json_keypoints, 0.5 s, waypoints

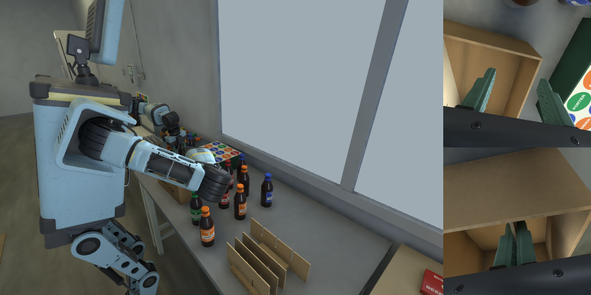R 345 -46 846, -4 44 -90, -99 -11 -1, 3. L 425 138 918, 15 1 -99, 98 12 15, 56. Base. Camera -25 -883 1444, 54 73 -42, 80 -60 -3
{"right": {"points": [349.7, -99.0, 954.0, 356.7, -45.0, 846.5, 334.3, -47.4, 846.2]}, "left": {"points": [406.7, 136.9, 1037.0, 462.3, 142.1, 924.2, 387.8, 133.3, 912.6]}, "base": [0.0, 0.0, 0.000]}

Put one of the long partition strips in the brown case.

{"right": {"points": [351.0, -92.2, 991.6, 358.5, -42.4, 882.1, 334.9, -45.1, 881.8]}, "base": [-0.2, 0.0, 0.000]}
